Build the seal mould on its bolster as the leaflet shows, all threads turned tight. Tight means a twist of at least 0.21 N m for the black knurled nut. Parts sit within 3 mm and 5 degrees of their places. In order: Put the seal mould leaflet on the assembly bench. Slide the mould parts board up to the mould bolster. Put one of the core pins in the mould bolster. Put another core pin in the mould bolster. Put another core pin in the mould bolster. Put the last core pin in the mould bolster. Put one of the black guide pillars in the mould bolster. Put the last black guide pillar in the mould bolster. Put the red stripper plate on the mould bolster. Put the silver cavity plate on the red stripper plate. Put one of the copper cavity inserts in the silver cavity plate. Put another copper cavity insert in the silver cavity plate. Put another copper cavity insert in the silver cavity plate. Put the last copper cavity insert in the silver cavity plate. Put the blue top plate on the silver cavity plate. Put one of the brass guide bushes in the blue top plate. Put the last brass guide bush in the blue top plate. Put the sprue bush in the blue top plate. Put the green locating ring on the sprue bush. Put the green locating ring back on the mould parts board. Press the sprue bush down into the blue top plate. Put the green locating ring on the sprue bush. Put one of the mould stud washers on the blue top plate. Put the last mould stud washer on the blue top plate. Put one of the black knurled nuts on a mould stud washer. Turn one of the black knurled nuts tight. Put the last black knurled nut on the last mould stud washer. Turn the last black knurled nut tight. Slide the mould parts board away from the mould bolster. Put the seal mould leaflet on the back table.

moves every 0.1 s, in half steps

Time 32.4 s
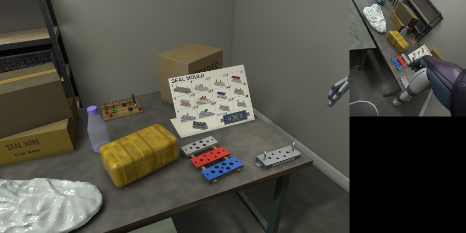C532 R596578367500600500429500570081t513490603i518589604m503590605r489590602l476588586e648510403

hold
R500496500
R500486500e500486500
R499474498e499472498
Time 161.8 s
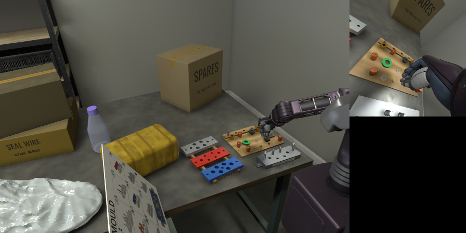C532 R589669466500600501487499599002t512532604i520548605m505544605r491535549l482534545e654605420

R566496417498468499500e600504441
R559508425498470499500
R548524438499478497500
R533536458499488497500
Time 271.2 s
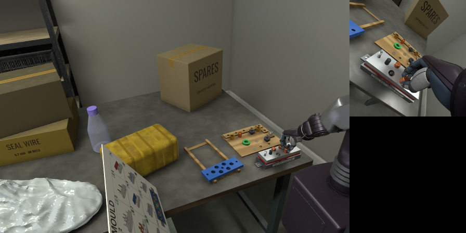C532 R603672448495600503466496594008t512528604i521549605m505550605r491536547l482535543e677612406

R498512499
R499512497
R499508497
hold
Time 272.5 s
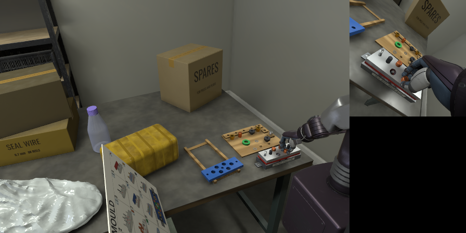C532 R603674448495600503466495594010t512527604i521550606m505550605r491536547l482535543e676613407

Rt500497500i500504500m500504500
R498500499t500497500m500504500
hold
Rt500499500
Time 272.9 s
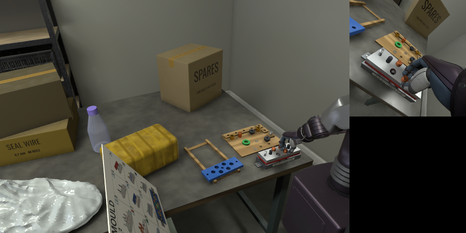C532 R603674448495600503466496594016t512524604i521553605m504553604r491536547l482535543e676613407

Rm500503501
hold
Rm500503501
Rm500503501
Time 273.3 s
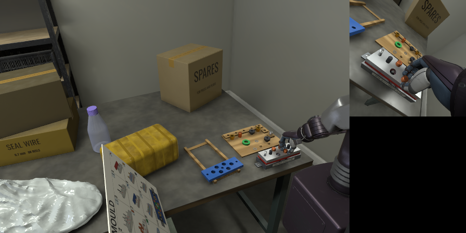C532 R603674448495600503466495594016t512525604i521553605m504553605r491536547l482535543e676613407

Rm500504501
hold
hold
Rm501503500
Rm501503500
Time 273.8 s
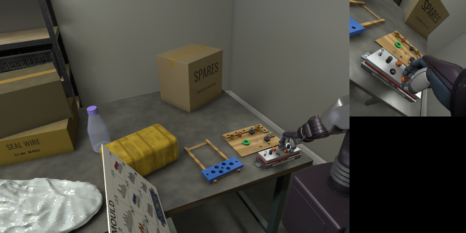C532 R603674448495600503466495594017t512524604i521553605m505554604r491536547l482535543e676613407

R494486504
R488468511t500499500i500501500m501504501
R468466533i500502500m500501501r500500501l500500501e468468521
R447480558499500497500t500498500i500503500r500499503l500499503
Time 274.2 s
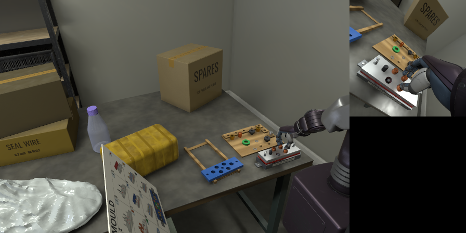C532 R599669452496600503466496594020t512524604i521555605m505558605r491536547l482535543e674610408

R433496575i499502500m500499500
R429506580499500497500t501498500i499502500r500499505l501499504
R431510580l500500503
R429510580499500497500m500501500r500500503e411500546
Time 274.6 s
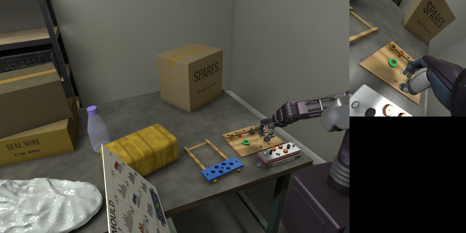C532 R587670467497600501466498594023t512522604i520557605m505557605r491535552l482534547e657608420

R429510580l500500501e406506542
R429510580501500498500t500499500i500501500r500500502l501500501e406512536
R435512573501500498500
R440512566501500498500
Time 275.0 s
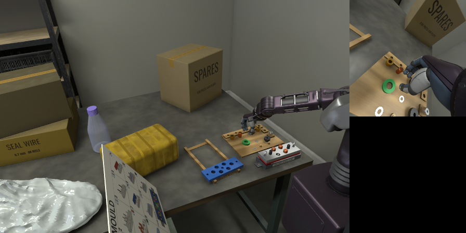C532 R571673485499600500466500594024t513521604i520558605m505558605r491535554l482534549e637610428

R456514549501500498500r500499501l500499501
R473514529
R489510513
R496506505
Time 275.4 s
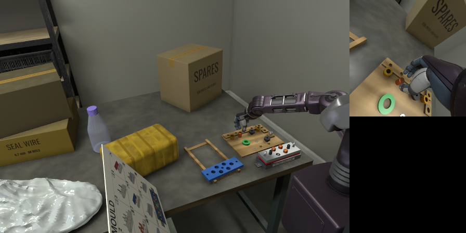C532 R566675491500600500466500594025t513521604i520558605m505558605r491534555l482533550e628614430

hold
hold
hold
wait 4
R498510499
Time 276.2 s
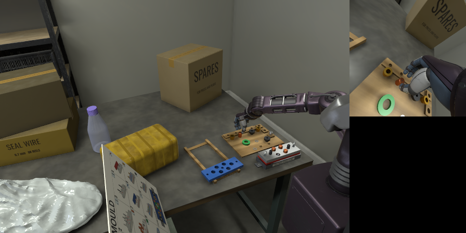C532 R566676491500600500466500594025t513521604i520558605m505558605r491534555l482533550e627615430

R498520499
R498520499
R499514497
R499506497
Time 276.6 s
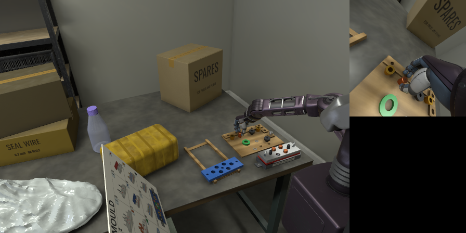C532 R566680491500600500466500594025t513521604i520558605m505558605r491534555l482533550e627617431

R499504497
hold
hold
Rt500504500i500494500m500495500
hold
